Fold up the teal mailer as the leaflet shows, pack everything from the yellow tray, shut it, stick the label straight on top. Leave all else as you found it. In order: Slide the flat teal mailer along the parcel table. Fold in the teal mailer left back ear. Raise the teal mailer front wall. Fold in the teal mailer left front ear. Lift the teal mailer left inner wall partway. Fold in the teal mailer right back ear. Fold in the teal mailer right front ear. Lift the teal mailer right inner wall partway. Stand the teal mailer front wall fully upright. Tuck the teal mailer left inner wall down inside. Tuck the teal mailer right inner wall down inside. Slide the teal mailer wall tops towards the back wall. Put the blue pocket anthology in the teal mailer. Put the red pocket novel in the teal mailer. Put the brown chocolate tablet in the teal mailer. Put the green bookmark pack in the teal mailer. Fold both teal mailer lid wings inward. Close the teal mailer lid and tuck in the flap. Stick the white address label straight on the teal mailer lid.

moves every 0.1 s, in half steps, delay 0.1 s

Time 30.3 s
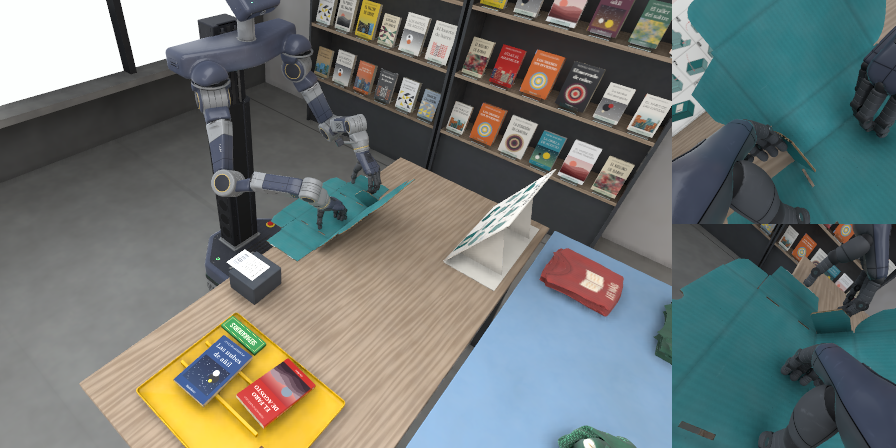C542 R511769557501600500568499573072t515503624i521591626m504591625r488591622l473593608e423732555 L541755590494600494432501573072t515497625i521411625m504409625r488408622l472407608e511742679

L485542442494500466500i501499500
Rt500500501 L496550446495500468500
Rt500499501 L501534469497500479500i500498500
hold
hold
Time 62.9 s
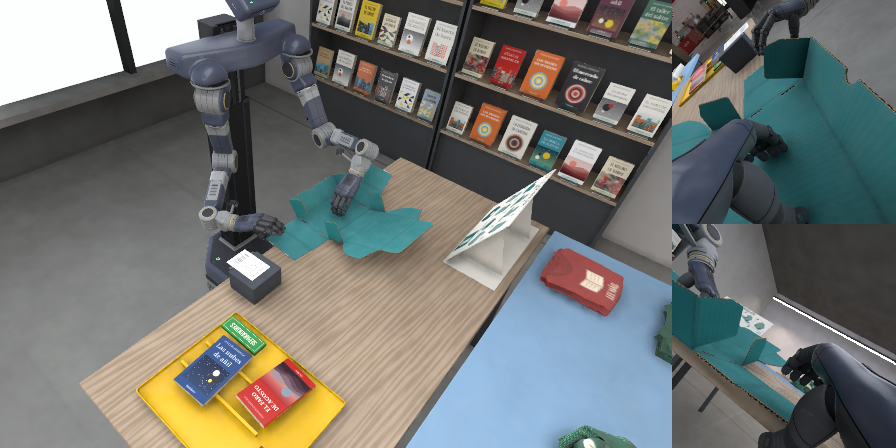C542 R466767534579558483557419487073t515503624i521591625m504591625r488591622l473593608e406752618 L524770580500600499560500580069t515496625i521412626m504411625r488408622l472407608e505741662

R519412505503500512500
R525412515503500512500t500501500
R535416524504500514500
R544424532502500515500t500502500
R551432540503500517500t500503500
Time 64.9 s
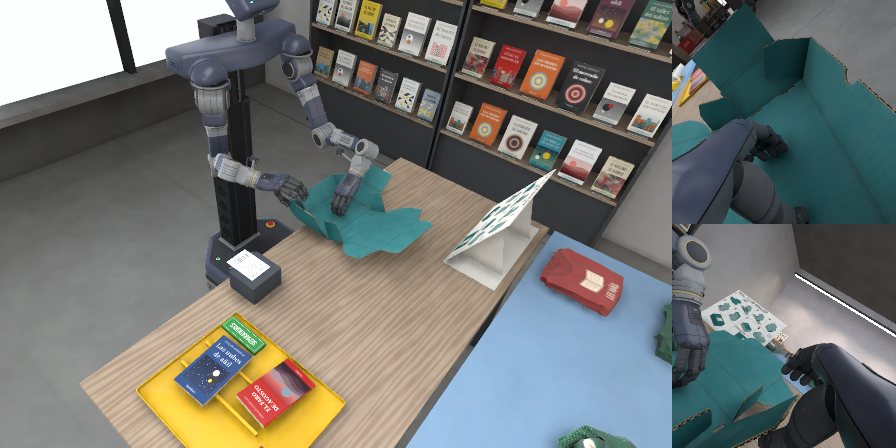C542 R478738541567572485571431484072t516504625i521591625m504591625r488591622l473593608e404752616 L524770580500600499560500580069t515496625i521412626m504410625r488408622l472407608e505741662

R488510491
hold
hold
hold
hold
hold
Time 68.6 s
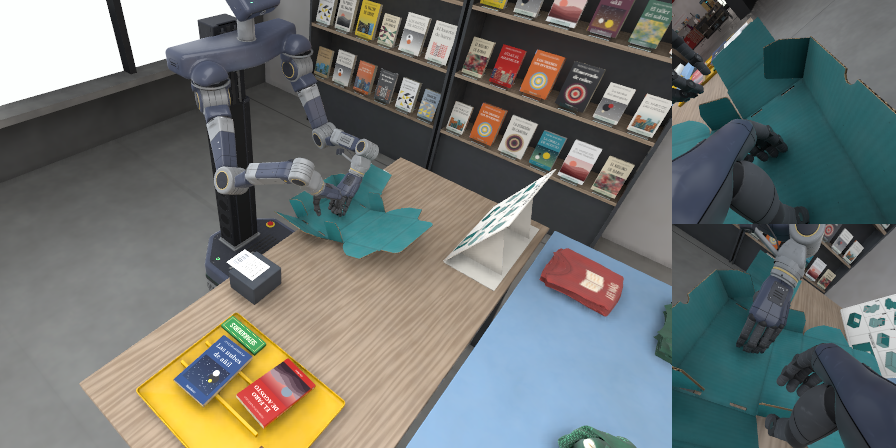C542 R508746539500600500579500561036t515522624i521572626m504572625r488573622l472575609e427726552 L524770580500600499560500580069t515496625i521412626m504410625r488408622l472407608e505741662

R509570499
R504542500
hold
R500500500
hold
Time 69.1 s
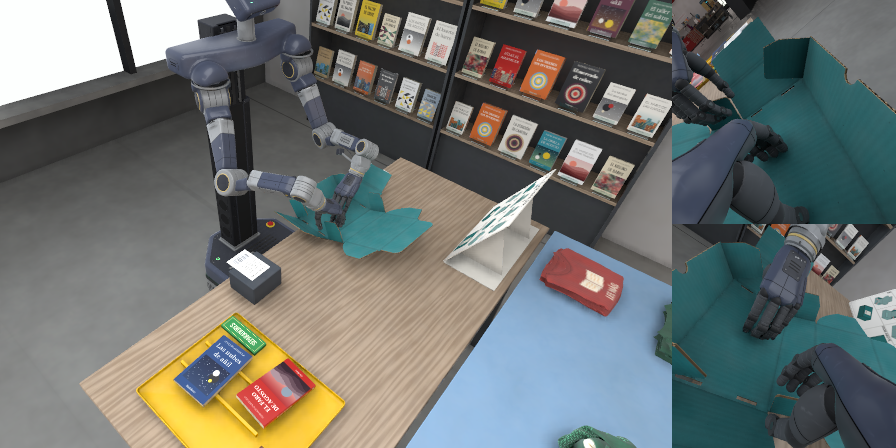C542 R509757539500600500579500561036t515522624i521572626m504572625r488573622l472575609e427729554 L524770580500600499560500580069t515496625i521412626m504410625r488408622l472407608e505741662

Rt500505500i500495500m500496500r500496500l500496500
Ri500494500m500495500r500495500l500495500
Rt500505500i500494500m500495500r500495500l500495500
Rt500505500i500494500m500495500r500495500l500495500
Ri500494500m500495500r500495500l500495500
Rt500504500i500493500m500495500r500495500l500495500
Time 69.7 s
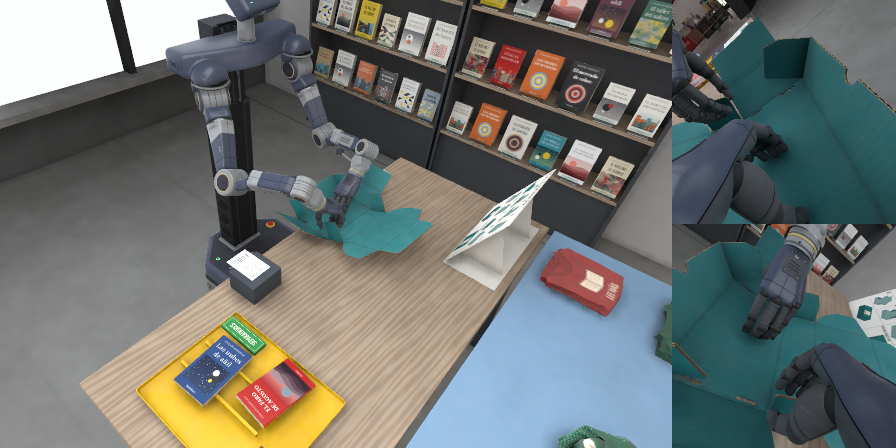C542 R509757539500600500579500561021t515528625i521564626m504566625r488566622l472569609e427729554 L524770580500600499560500580069t515496625i521412626m504410625r488408622l472407608e505741662

Rt500504500i500493500m500495500r500495500l500495500
Rt499505500i500493500m500495500r500495500l500495500
Rt499505500i500493499m500495500r500495500l500495500
Rt500505500i500494499m500495500r500495500l500495500
Rt500505500m500495500r500494500l500495500
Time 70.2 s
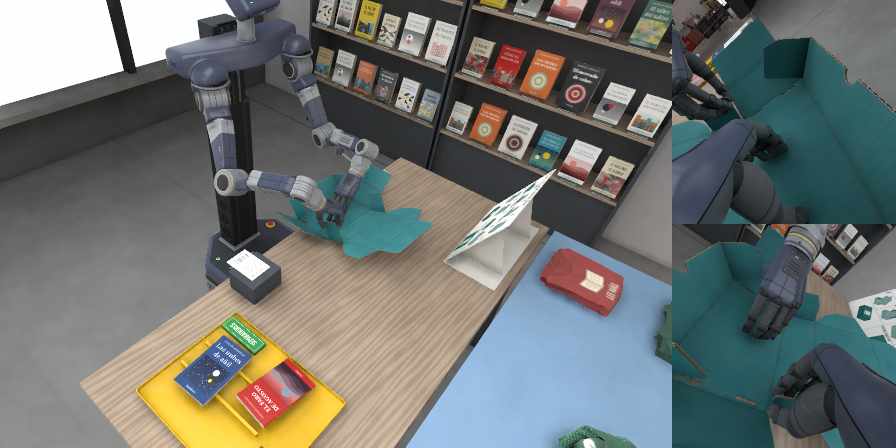C542 R509757539500600500579500561005t515535625i521553626m504558625r488559622l472561609e427729554 L524770580500600499560500580069t515496625i521412626m504410625r488408622l472407608e505741662

Rm500495500r500494500l500495500
Rt500500499i500499500m500495500r500500499l501500500
Rt501513496i500496499m500499499r500497498l501498499
Rt503524491i499490496m500497497r500496498l501498499
Rt504531487i499487494m501495496
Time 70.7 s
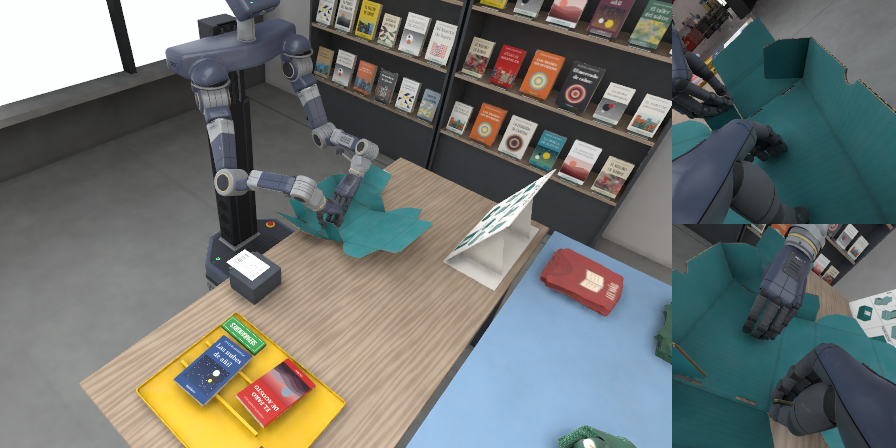C542 R509757539500600500579500561000t515536625i521550625m504553625r487556622l473558609e427729554 L524770580500600499560500580069t515496625i521412626m504410625r488408622l472407608e505741662

Rt504528487m501493496r501495498
Rt504528488i498487494r501494498l500498499
hold
Rr501495498
Rt506528487i502486493m500494497r501494498l500498500
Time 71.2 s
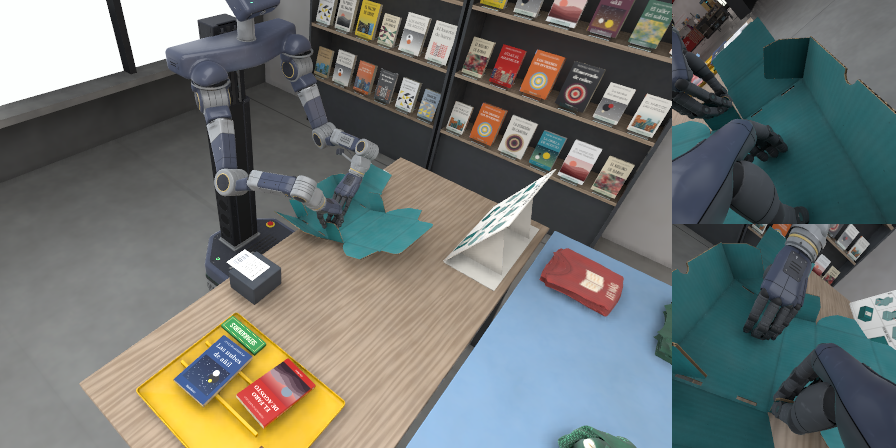C542 R509757539500600500579500561000t513538624i517549625m505553624r487556622l472558609e427729554 L524770580500600499560500580069t515496625i521412626m504410625r488408622l472407608e505741662

hold
hold
Ri495490495l500497499
R498502504t506527488i494492496m500493497r501492497l501495499
R490508518495508496500
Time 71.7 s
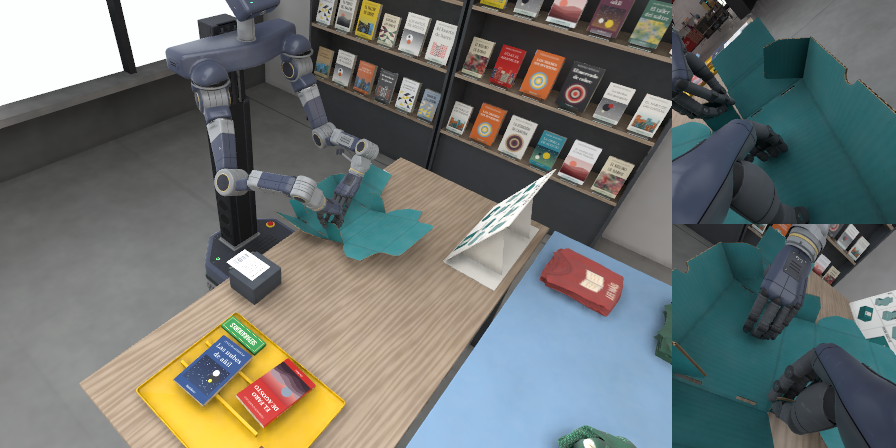C542 R509757539500600500579500561000t512539624i522548624m504553625r487556623l470558610e427729554 L524770580500600499560500580069t515496625i521412626m504410625r488408622l472407608e505741662

R481518534492514491500t508527488i498487494l503495499e455546533
R478530541491516489500
R479540540491516489500t511527488
R485548534493518488500t512527488l499495499
R490552527495518487500
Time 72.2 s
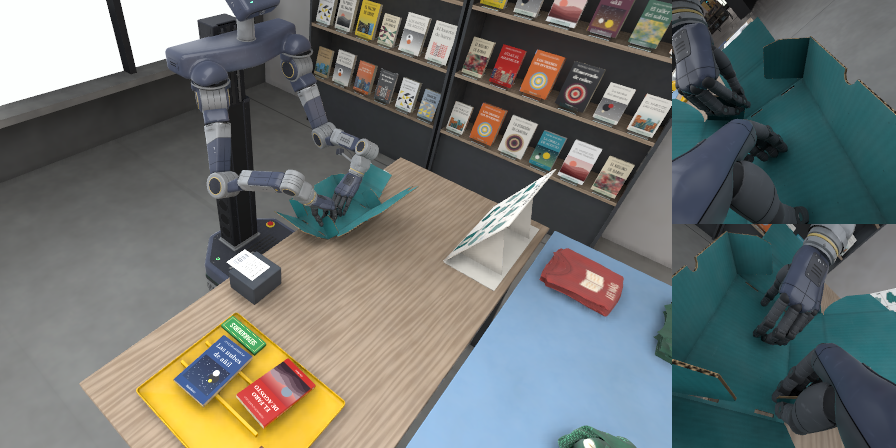C542 R505764548511599490586496551000t510539624i520550625m503553624r487555622l473557610e415742567 L524770580500600499560500580069t515495625i521412626m504410625r488408622l472407608e505741662

R493548509497510490500
R494538494500502496500t511526488i500483492r501495498l498497499
R496524489
R496520489503502501500t505527488i500485493m501494497r501496499l501498500
hold
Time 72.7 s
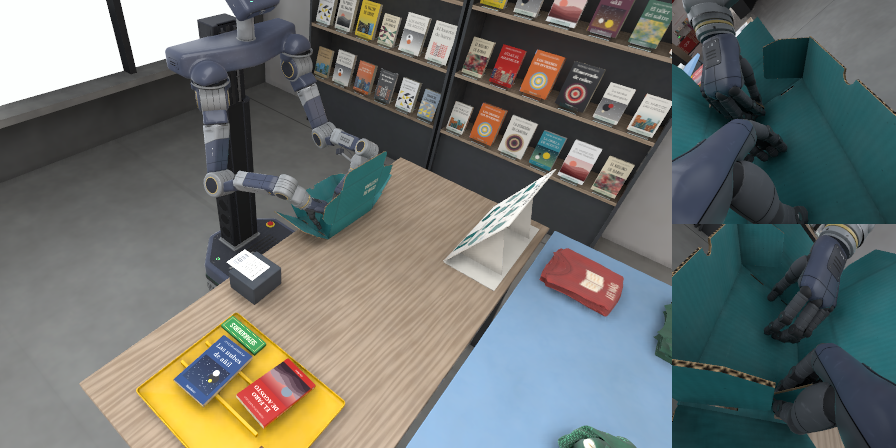C542 R505769550517598488587491549000t513540623i520551626m504553624r488554622l472555609e412746573 L524770580501600499559500580069t514495625i520411625m504410625r488408622l472407608e505741662

R497520490
Rt504520492i500488495m501495498r500497498
R498516492t501507498i500496499m500498500r500499499l500499500
R498512492t500499500i500501500m500501500r500501500l500501500
R498508492t500498500i499502500m499502500r500502500l500502500
R500502493t500497499i499503499m500503499r500503500l499505500
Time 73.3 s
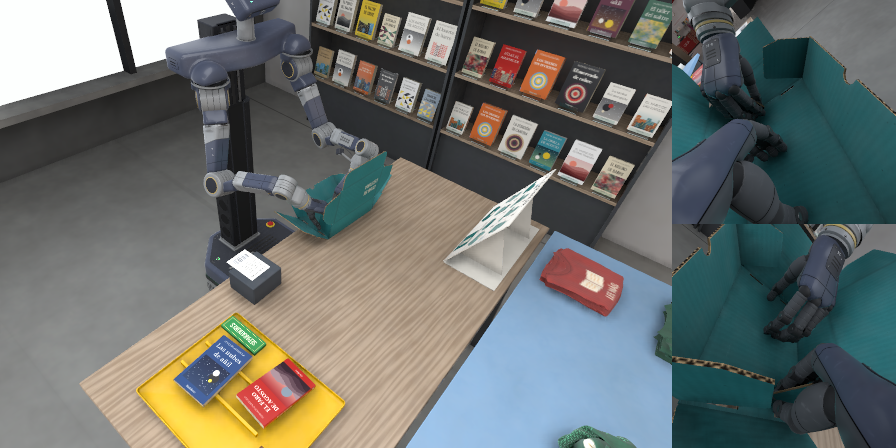C542 R505769549516598488587491549000t513539624i520553626m504555625r487556622l473557610e412746573 L524770580501600499560500580069t514495625i520411625m504410625r488408622l472407608e505741662

R500490493500498504500t500496500i499504500m500504500r500504500
R501478495502496508500t501491500i500514500m500508500r500509500l500508499
R504472495502494508500t502493501i501510500m500507501l501506499
R503474498502494508500l500505499
R502482499i501501500m500502500
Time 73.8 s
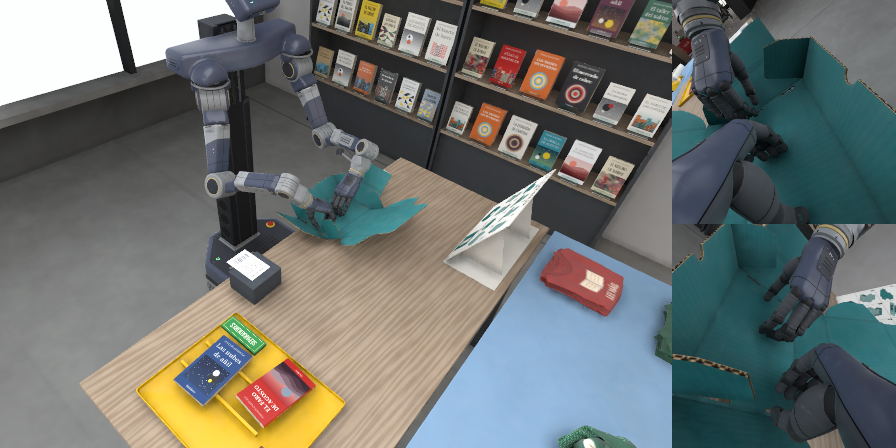C542 R505765547512599490586495551019t514530624i520565625m504563625r487565622l473566609e415742567 L524770580500600499560500580069t515496625i521412626m504410625r488408622l472407608e505741662

Ri501500500m500501500
Rt500499500
hold
R500500500500498500500t500496500i500504500m500505500r500504500l500504500
R496494493501498502500t500494500i500506500m500507500r500506500l500506500
R492486486505496504500
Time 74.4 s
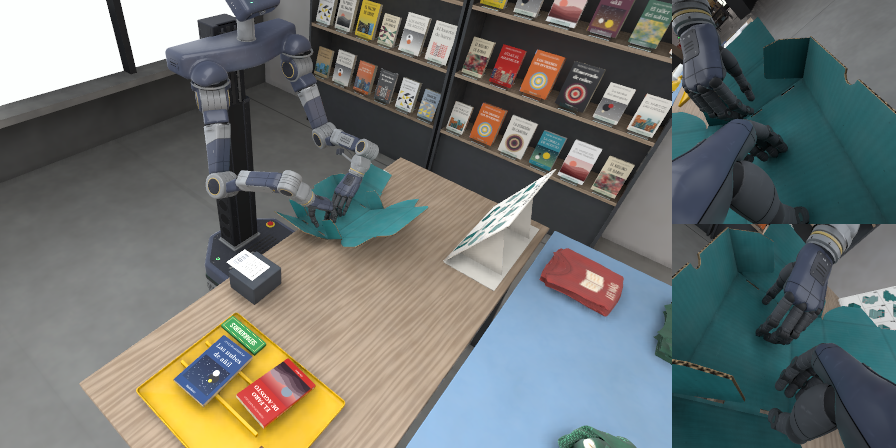C542 R505763547510599491585496553025t514527624i521567625m504567625r487568622l473569609e416741565 L524770580500600499560500580069t515496625i521412626m504410625r488408622l472407608e505741662

R498482480509490511500
R508480479512484516500
R520482479511486515500
R523488480507494508500
R514494487
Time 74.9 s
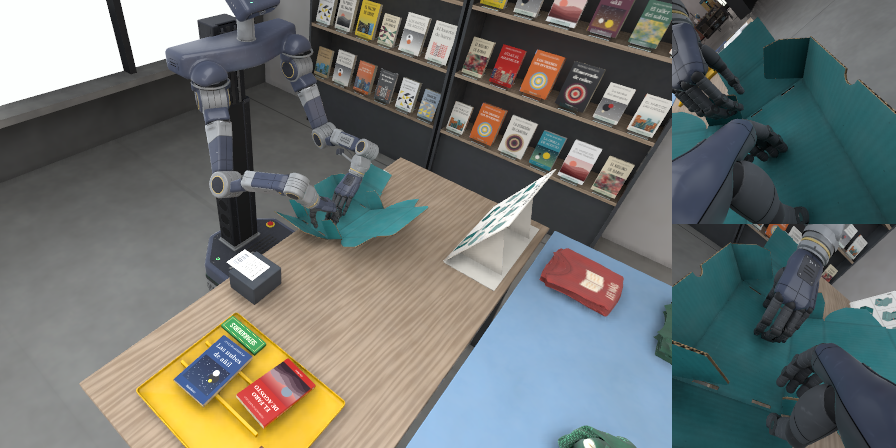C542 R506758542500600499580500560033t514523624i521571625m504571625r487572622l473573609e424731555 L524770580500600499560500580069t515496625i521412626m504410625r488408622l472407608e505741662

R504498495
hold
R500500500
Rt501504500i500496500m500496500r500495499l500495500
Rt501505500i500495500m500495500r500494499
Ri500495500m500495500r500494500l500495500
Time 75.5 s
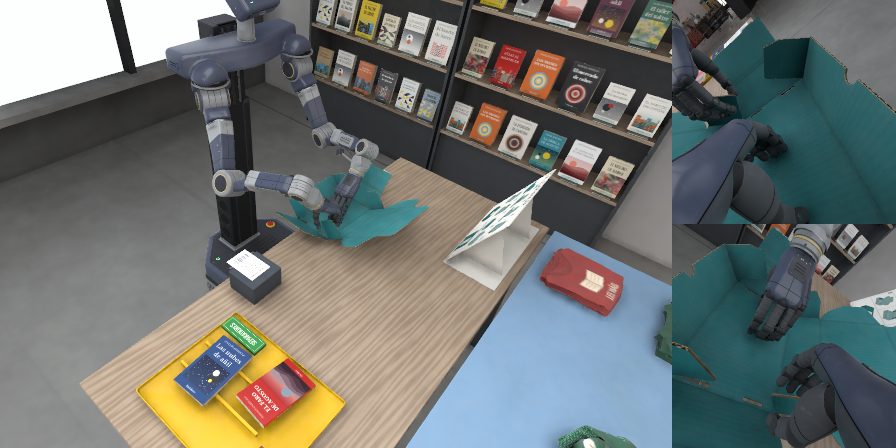C542 R507758541500600500580500560029t515525624i521569625m504569625r487569622l473571609e425731555 L524770580500600499560500580069t515496625i521412626m504410625r488408622l472407608e505741662

Rt500504500i500495500m500495500r500495500l500495500
Rt500504500i500495500m500495500r500495500l500495500
Ri500495500m500495500r500495500l500495500
Rt500504500i500495500m500495500r500495500l500495500
Rt500504500i500495500m500495500r500495500l500496500
